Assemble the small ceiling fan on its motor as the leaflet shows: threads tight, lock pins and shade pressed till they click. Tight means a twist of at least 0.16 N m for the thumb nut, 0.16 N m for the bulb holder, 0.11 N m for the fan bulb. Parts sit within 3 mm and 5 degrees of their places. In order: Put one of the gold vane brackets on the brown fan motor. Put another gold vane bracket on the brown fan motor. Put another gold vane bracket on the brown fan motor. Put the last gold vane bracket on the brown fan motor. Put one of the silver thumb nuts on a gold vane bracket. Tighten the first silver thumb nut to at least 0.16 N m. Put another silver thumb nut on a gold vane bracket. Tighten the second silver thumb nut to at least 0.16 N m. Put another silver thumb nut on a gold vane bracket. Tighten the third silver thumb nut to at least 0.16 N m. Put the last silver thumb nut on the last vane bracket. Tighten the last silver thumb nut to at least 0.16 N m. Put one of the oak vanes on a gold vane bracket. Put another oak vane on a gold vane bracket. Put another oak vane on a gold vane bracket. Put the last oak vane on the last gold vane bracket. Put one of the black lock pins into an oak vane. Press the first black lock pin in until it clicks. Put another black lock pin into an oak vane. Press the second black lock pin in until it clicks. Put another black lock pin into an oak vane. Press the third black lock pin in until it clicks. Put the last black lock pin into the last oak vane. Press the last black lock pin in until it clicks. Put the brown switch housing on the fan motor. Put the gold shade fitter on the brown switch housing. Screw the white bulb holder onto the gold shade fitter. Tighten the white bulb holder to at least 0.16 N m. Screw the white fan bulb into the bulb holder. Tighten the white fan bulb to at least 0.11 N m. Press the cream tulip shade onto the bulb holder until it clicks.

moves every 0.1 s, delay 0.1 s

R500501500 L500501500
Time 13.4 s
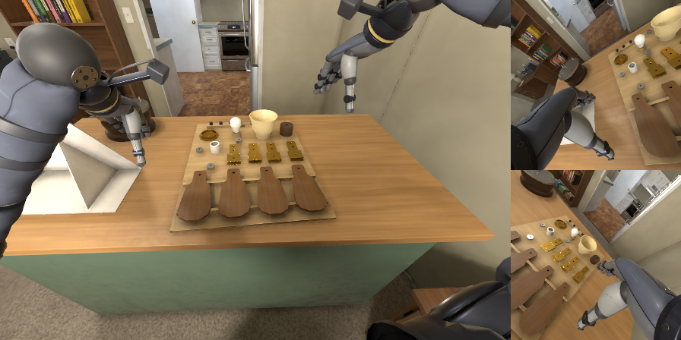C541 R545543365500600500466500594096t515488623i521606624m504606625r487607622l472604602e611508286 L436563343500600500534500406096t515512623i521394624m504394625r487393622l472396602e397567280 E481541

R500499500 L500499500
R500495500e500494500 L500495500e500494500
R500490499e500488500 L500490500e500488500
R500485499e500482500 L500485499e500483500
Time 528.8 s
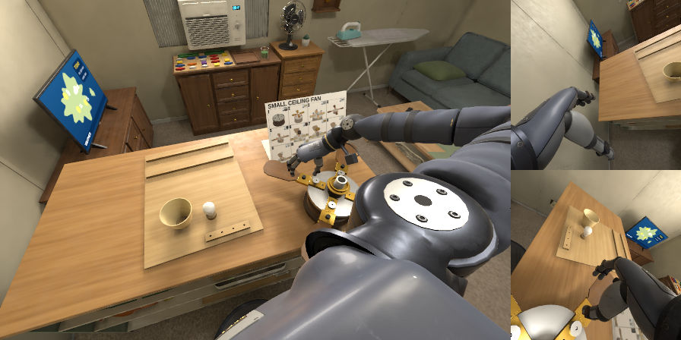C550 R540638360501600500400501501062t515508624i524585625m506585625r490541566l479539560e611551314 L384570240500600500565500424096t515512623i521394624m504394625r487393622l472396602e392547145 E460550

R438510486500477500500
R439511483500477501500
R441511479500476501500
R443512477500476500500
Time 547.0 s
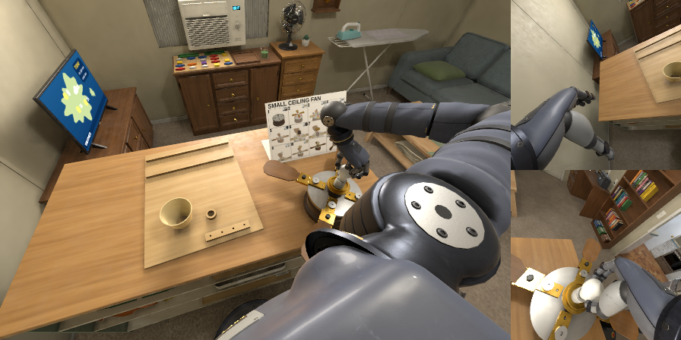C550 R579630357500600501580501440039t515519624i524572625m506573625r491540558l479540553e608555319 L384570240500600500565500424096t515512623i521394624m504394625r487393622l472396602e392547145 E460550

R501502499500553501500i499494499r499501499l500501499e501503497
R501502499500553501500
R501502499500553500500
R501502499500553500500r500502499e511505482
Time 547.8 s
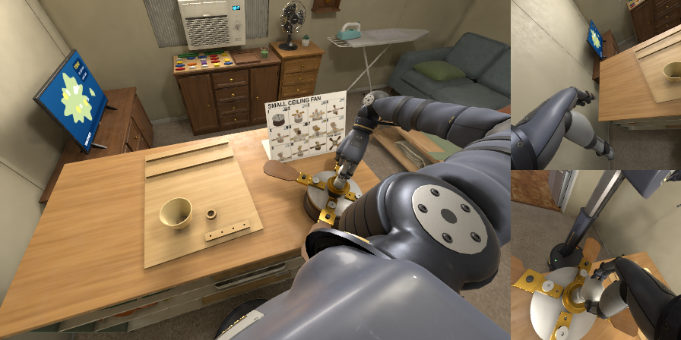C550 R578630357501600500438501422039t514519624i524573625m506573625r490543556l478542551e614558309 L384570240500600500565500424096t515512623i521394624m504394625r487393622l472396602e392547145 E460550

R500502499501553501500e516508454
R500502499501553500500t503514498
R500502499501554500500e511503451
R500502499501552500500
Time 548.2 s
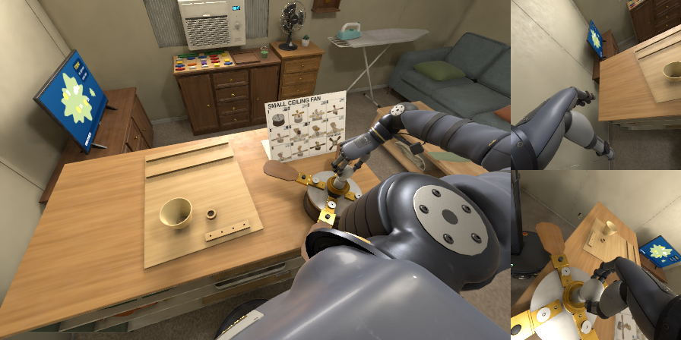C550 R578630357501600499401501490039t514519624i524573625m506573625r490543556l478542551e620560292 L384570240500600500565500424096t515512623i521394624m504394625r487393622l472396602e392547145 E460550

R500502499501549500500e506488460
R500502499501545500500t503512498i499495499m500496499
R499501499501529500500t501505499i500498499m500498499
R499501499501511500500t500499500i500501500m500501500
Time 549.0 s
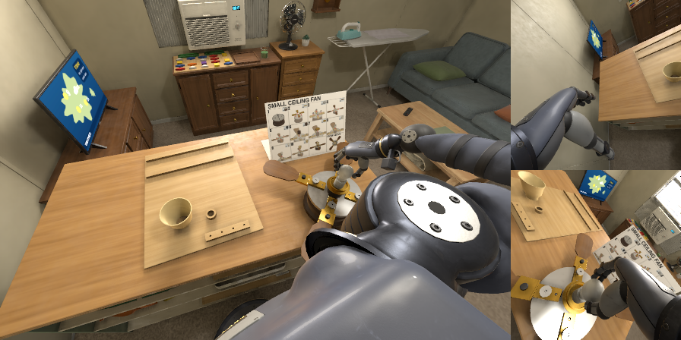C550 R578630357500600499426501567043t514517624i524575625m506575625r490543556l478542551e623553275 L384570240500600500565500424096t515512623i521394624m504394625r487393622l472396602e392547145 E460550

Rt500496500i500505500r500499504l501498503
Rt500498500r500498507l501498506
hold
Rr500499505l500499503
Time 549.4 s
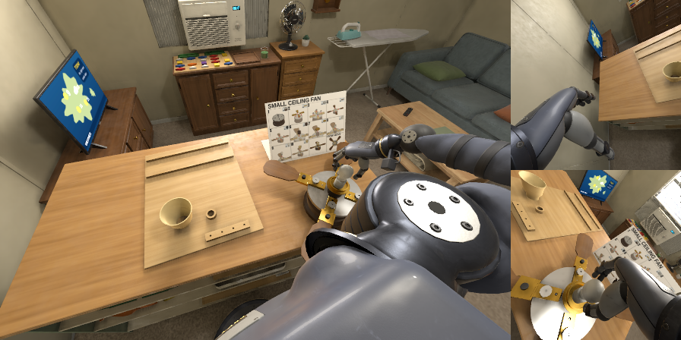C550 R578630357500600499426501567054t515512624i524581625m506581625r490541560l479540555e623553275 L384570240500600500565500424096t515512623i521394624m504394625r487393622l472396602e392547145 E460550

Rr500500502l500500502
Rr500500502l500500502
hold
hold
R501502500500481500500e499517506
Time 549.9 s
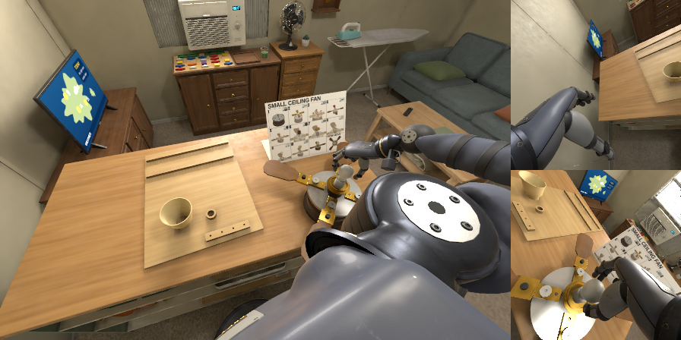C550 R578630357500600499426501567054t515512624i524581625m506581625r490540566l479539559e623553275 L384570240500600500565500424096t515512623i521394624m504394625r487393622l472396602e392547145 E460550

R501502499500462500500
R500502500500452501500e496521529
R500502501500448500500
R500501501500447500500e491504545
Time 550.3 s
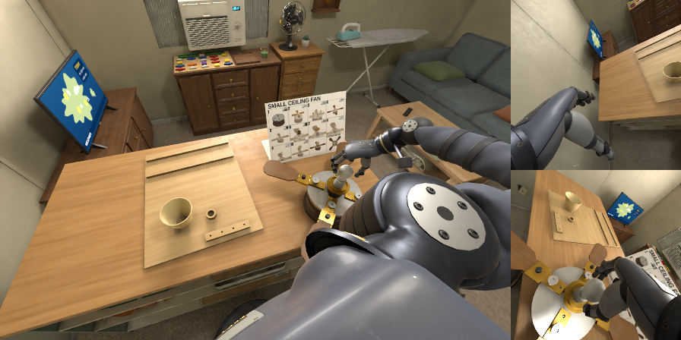C550 R578631357500600500404500527054t515512624i524581625m506581625r490540566l479539559e622560282 L384570240500600500565500424096t515512623i521394624m504394625r487393622l472396602e392547145 E460550

R500501500500447500500
R500500500500446500500e486493546
R500501499499446499500
R500501500499447499500
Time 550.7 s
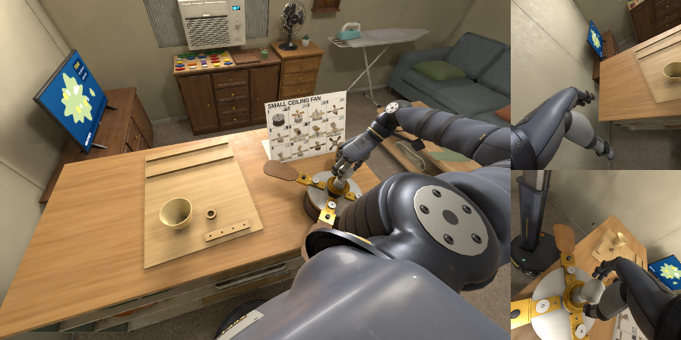C550 R578631357499600501413500450054t515512624i524581625m506581625r490540566l479539559e617560300 L384570240500600500565500424096t515512623i521394624m504394625r487393622l472396602e392547145 E460550

R500501501499447499500e482494535
R500501501500446499500
R500501500500446499500
R500501499499447499500
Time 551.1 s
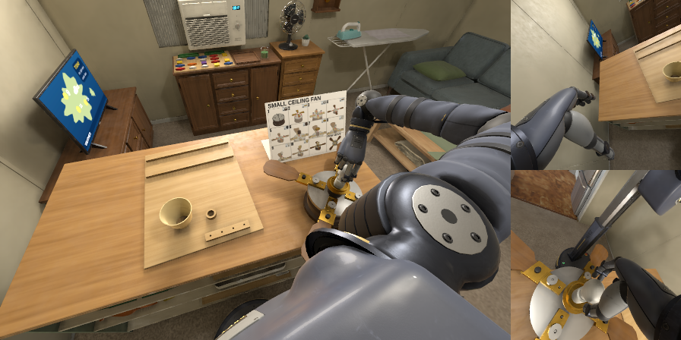C550 R579630357499600501475501403054t515512624i524581625m506581625r490540566l479539559e610556315 L384569240500600500565500424096t515512623i521394624m504394625r487393622l472396602e392547145 E460550

R500501500500447499500
R500501501500447499500
R500501501500447499500
R500501501500447500500e504502493
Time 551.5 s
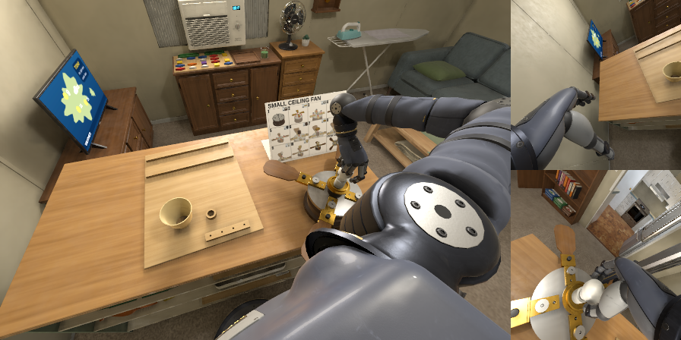C550 R579630357500600500552500415054t515512624i524581625m506581625r490540566l479539559e607555320 L384569240500600500565500424096t515512623i521394624m504394625r487393622l472396602e392547145 E460550

R500501500500447500500
R499500500500447500500
R499501499500448499500e514501475
R500501500501448500500
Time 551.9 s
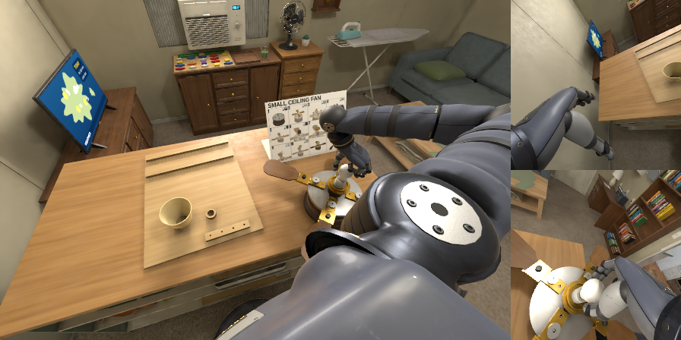C550 R579630357499600499598500478054t515512624i524581625m506581625r490540566l479539559e610554315 L384569240500600500565500424096t515512623i521394624m504394625r487393622l472396602e391548145 E460550

R499501500501448500500t500502500i500498500m500498500
R500501499500463499500t500505500i500495500m500495500
R500501500500484500500
Rt500505500i500495500m500495500
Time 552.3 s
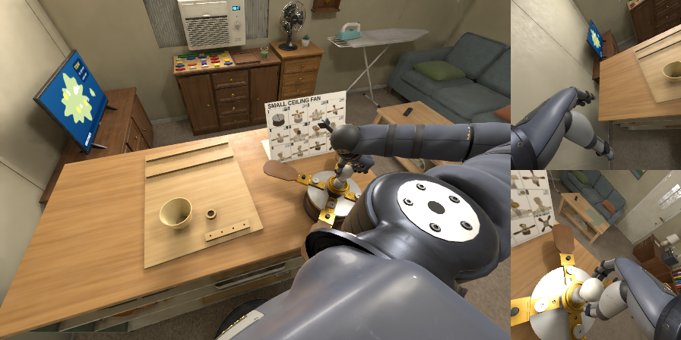C550 R578631358501600499589500546051t515513624i524579625m506579625r490540566l479539559e616553303 L384570240500600500565500424096t515512623i521394624m504394625r487393622l472396602e392547145 E460550

Rt500504500i500495500m500495500
Rt500504500i500495500m500495500
Rt501500500i500499500m501500500
R500501499t501507499i500498499m500498499r500500499
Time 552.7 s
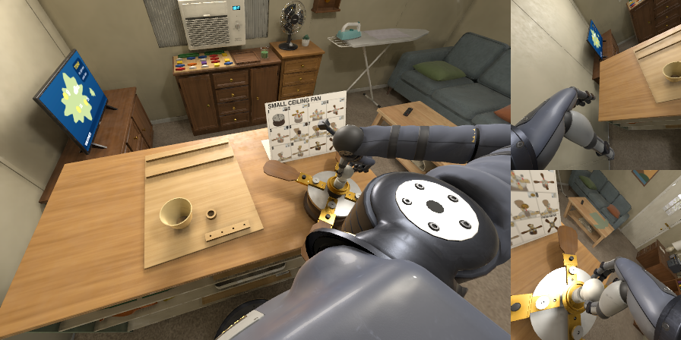C550 R578631358500600500587500549041t515517625i524574625m506574625r490540566l479539559e617553302 L384570240500600500565500424096t515512623i521394624m504394625r487393622l472396602e392547145 E460550

Rt501514497i499495499m500495498r500500497l500500497
Rt501518497i499492499m499492498l501500497
Rt501516497i499492499r500500497
R501501500500516500500t501517497i499490499m500490498r500500497l501501498
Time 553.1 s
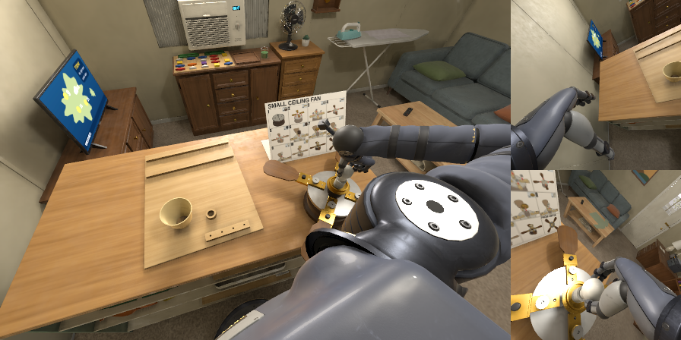C550 R578631358500600500587500549039t515520624i524574625m506574625r490540563l479539557e617553302 L384570240500600500565500424096t515512623i521394624m504394625r487393622l472396602e392547145 E460550

R501502500500538500500l501500498e488508527
R501502500500550500500i499491498r500500497l500500498
R501502500499553500500m500492498l500500498
R501502499499553500500r500501497l500500498
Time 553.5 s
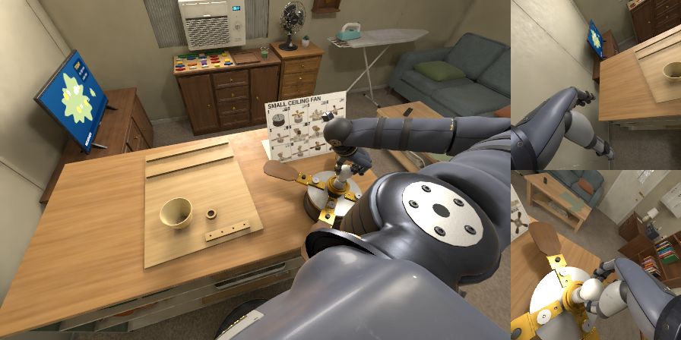C550 R579631358500600500600500505039t515519624i524573626m506573625r490540560l479539555e613555311 L384570240500600500565500424096t515512623i521394624m504394625r487393622l472396602e392547145 E460550

R501502499500553500500
R502502499500553500500l500501498
R501502499500553500500r499501498e494503506
R501502499500553500500
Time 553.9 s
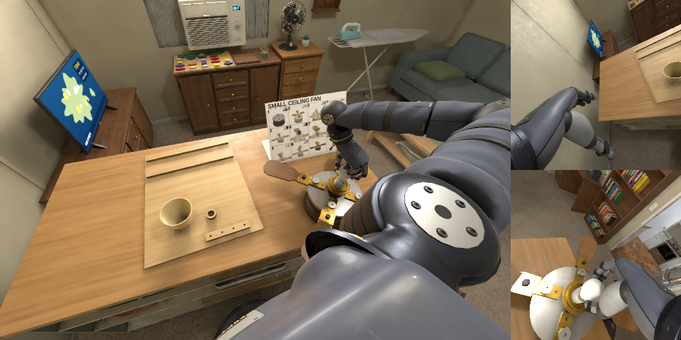C550 R579631357500600500573500432039t515519625i524572625m506572625r491541558l479540552e607555320 L384570240500600500565500424096t515512623i521394624m504394625r487393622l472396602e392547145 E460550

R501502499500553501500
R501502499500553501500t502518496r500502499l500501500
R501502499500553500500e510505484
R501502499500553500500
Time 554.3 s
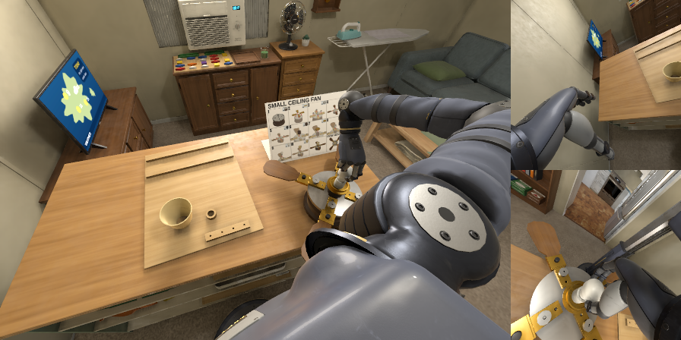C550 R578631357500600500502500400039t514519624i524572625m506573625r490542556l478541551e608555319 L384570240500600500565500424096t515512623i521394624m504394625r487393622l472396602e392547145 E460550

R501502499500553501500
R501502498501553501500e518510465
R501502498501553500500
R500502499501553500500e517510455
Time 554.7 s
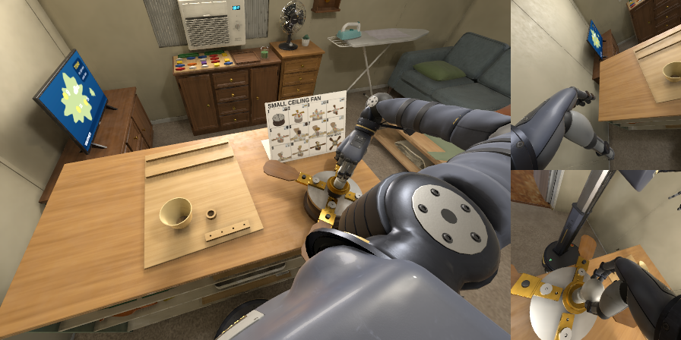C550 R578631357500600500430500428039t514519624i524572625m506573625r490543556l478541551e614558307 L384569240500600500565500424096t515512623i521394624m504394625r487393622l472396602e392547145 E460550

R500502499501553500500t504519497
R500501499501553500500e513505448
R501502499501553500500
R500502499501551500500e507493456
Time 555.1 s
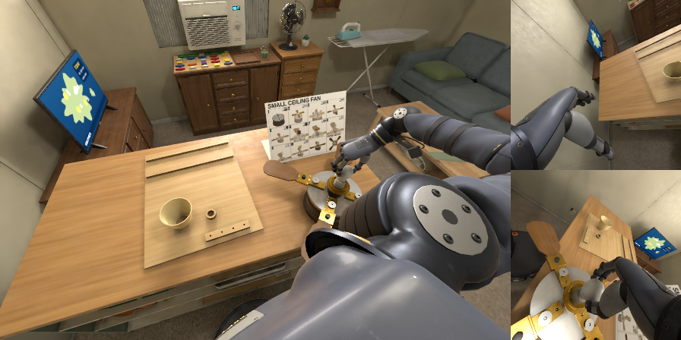C550 R578631357501600499400501500039t513519624i524572625m506573625r490543556l478542551e621561289 L384570240500600500565500424096t515512623i521394624m504394625r487393622l472396602e392547145 E460550

R500501499501548500500
R500501500501538500500t508518496m499490497
R501502501502521500500
Rt510517497
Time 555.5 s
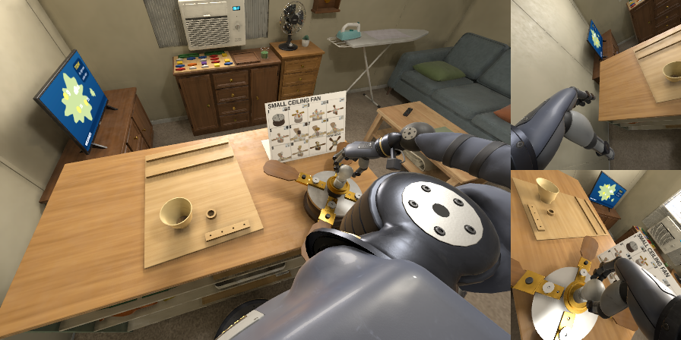C550 R578631357500600499422501563038t511520624i525572625m507574626r490543556l478542551e623555276 L384570240500600500565500424096t515512623i521394624m504394625r487393622l472396602e392547146 E460550

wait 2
Rt504510498i499496499m499493498
Rt500502500i500499500m500499500
Rt499499500i500501500m500501500
Rt499498500i500503500m500503500
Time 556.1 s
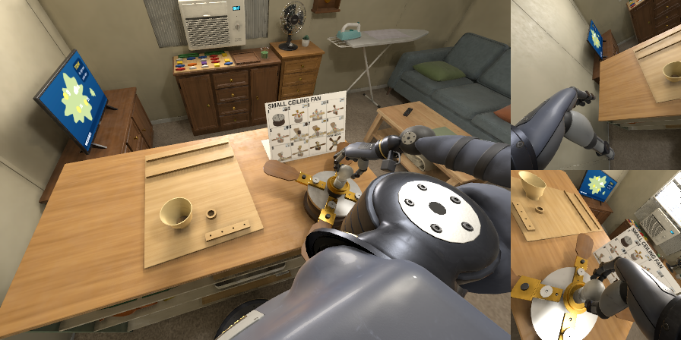C550 R578631357500600500426500567039t514519624i525572625m507575626r490543556l478542551e623553275 L384570240500600500565500424096t515512623i521394624m504394625r487393622l472396602e392547145 E460550

Rt499497500i500504500m500504500
Rt500494500i500507500m500506500r500499501l500499501
R500501500i499508500m500504500r500499502l500499504
Ri499505500r500498506l500499503e500502498
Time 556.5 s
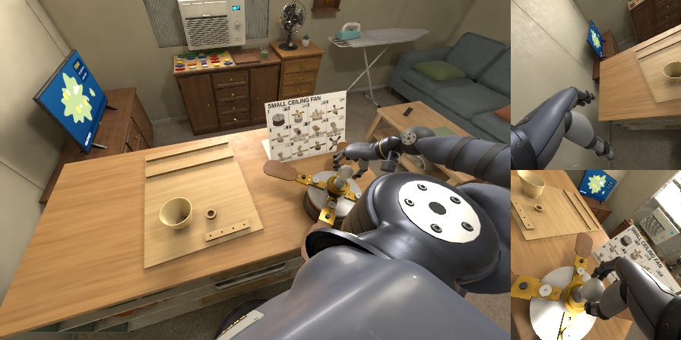C550 R578631357500600500426500567050t514514625i525578625m507580626r490543556l478541552e623553274 L384569240500600500565500424096t515512623i521394624m504394625r487393622l472396602e392547145 E460550

Rt501499500r500499504l501499506
Rr500498506
Rr500499505l501499504
Rr500499503
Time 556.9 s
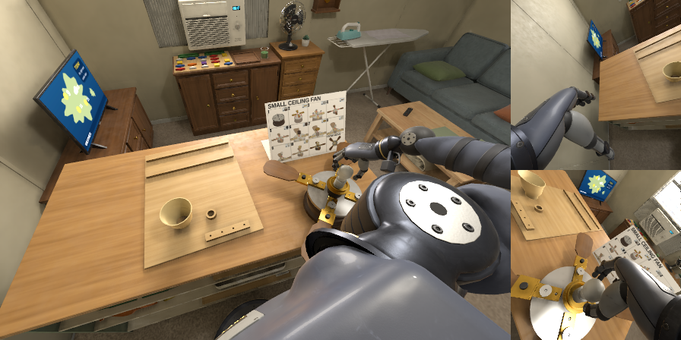C550 R578631357500600500426500567054t515512624i524581625m507581626r490540563l479539558e623554274 L384570240500600500565500424096t515512623i521394624m504394625r487393622l472396602e392547145 E460550

Rr500500502
hold
hold
R500501500499482500500e499514508
R500501500499465500500
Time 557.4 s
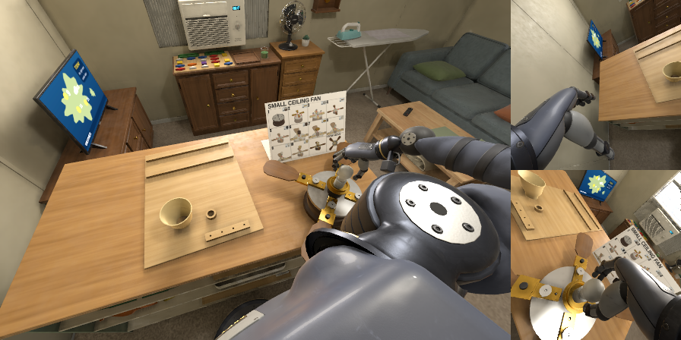C550 R578631357501600500424500565054t515512624i524581625m507581626r490540566l479539559e623554274 L384570240500600500565500424096t515512623i521394624m504394625r487393622l472396602e392547145 E460550

R500501501499458500500e497517525
R500501501499461500500t500504500i500496501m500495500
R500501501500475500500t500505500i500495501
R500501499500491500500t500505500i500495500m500494500
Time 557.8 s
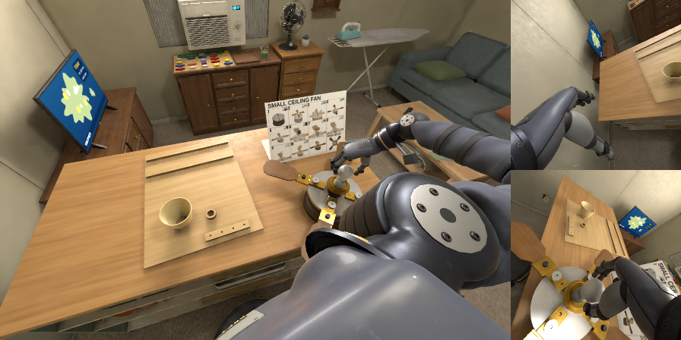C550 R578631357500600500401500514050t515514625i524580626m507579626r490540566l479539559e622561283 L384569240500600500565500424096t515512623i521394624m504394625r487393622l472396602e391547145 E460550

Rt500504500i500494500m500494500
Rt500504500i500494500m500494500
R500501500t500504500i500494500m500499500
Rt500501500i500498500m500498499
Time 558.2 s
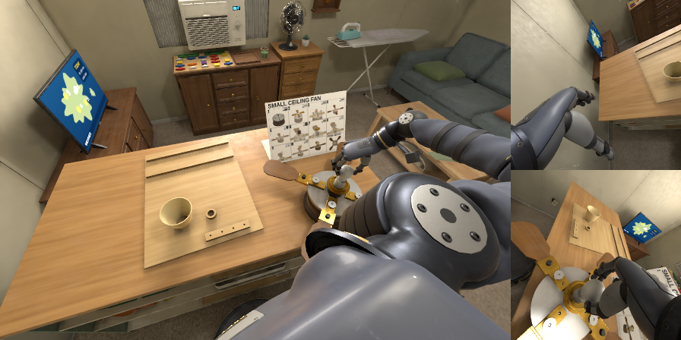C550 R578631357500600500401500510041t515518625i524573626m506574626r490540566l479539559e622561286 L384569240500600500565500424096t515512623i521394624m504394625r487393622l472396602e392547146 E460550

Rt501507499i499496499m500495498r500500499
Rt501513498i499494499m500492498r500500497l500500497
Rl501500497
R500501500500503500500t501513498i499493499m500492498r500500497
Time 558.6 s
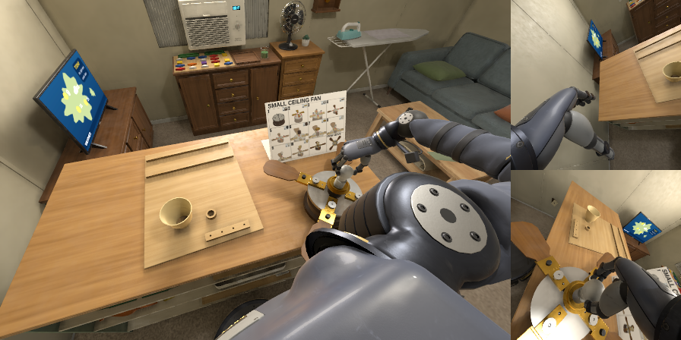C550 R578631357500600500401500511039t515519625i524572626m507574626r490540564l479539558e621560286 L384569240500600500565500424096t515512623i521394624m504394625r487393622l472396602e392547145 E460550

R500501500500517500500r500500497l501501498e502501485
R500501500500533500500t501514497i499493498l500500498
R501501500500541500500t503516497i499492498m499491498r500500497l500500498
R501501500500539500500t507518497i498491498m499490497r500500497l500500498e503480478
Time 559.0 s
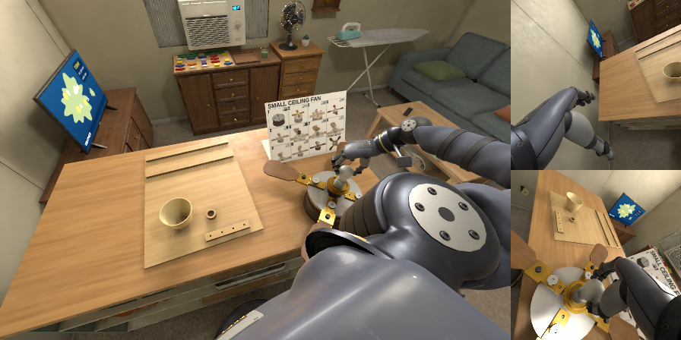C550 R578631357500600499409501542039t510519624i525572626m507574626r490540561l479539555e622560280 L384570240500600500565500424096t515512623i521394624m504394625r487393622l472396602e392547145 E460550

R501501501501525500500t508518497m499488497l500501498
Rt508517497r500501498l500501498
hold
hold
